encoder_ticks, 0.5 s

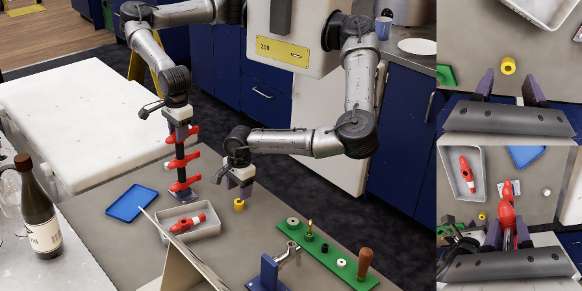R joints 96 24 -105 96 -86 77 -96, 528 -66 205, 0 0 -100, -24 -97 0, 26. L joints 68 32 -96 102 67 -77 59, 466 110 39, 1 0 -100, -25 -97 0, 54. Torso joints 412. Base. Camera 1384 805 974, -64 -53 -56, -63 77 -2
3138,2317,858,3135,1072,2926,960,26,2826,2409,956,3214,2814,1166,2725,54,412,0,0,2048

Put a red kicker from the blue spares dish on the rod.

3138,2317,858,3135,1073,2927,960,0,2814,2437,951,3266,2795,1163,2758,54,412,0,0,2048
